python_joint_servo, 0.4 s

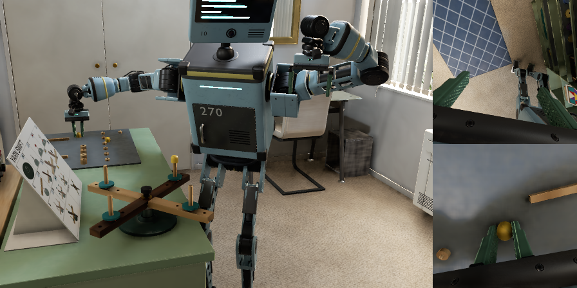R joints 126 136 -105 84 -99 84 -82, 17 -760 22, 0 0 -100, 53 -85 0, 23. L joints 166 71 -101 119 -54 115 -126, 320 351 368, 0 -1 -100, 0 -100 1, 110. Torso joints 441. Base. Camera 1750 452 643, -91 -27 -31, -28 96 1
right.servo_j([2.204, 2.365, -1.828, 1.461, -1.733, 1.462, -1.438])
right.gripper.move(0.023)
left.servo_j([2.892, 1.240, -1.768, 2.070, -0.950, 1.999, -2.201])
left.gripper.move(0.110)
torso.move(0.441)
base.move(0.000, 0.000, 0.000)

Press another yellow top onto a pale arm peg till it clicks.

right.servo_j([2.180, 2.367, -1.796, 1.476, -1.719, 1.480, -1.432])
right.gripper.move(0.012)
left.servo_j([2.892, 1.241, -1.769, 2.070, -0.950, 2.000, -2.202])
